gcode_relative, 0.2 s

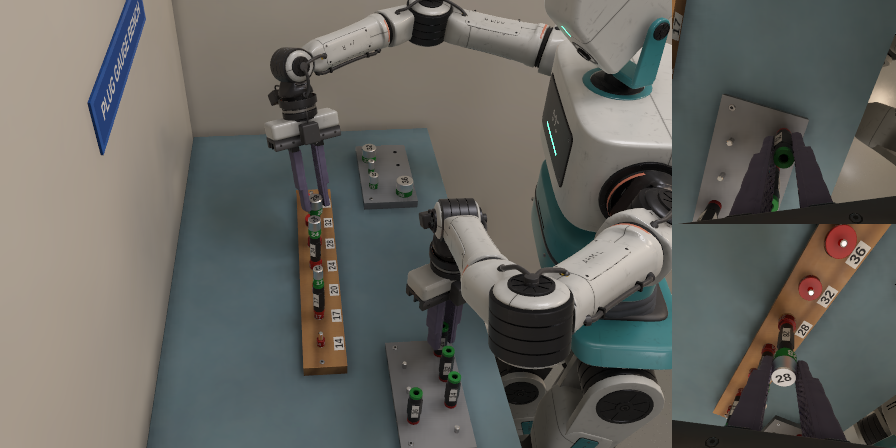R 544 -64 132, -17 31 -93, -87 -49 -1, 27. L 306 188 54, -1 0 -100, -83 -55 1, 19. Base. Camera 416 1013 991, 6 -76 -65, -100 -8 0

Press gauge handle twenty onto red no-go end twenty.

T1 G91 G1 X1.7 Y1.3 Z0.0 A0.0 B0.0 C0.0 S16.1
T2 G91 G1 X0.0 Y0.0 Z0.0 A0.0 B0.0 C0.0 S9.2
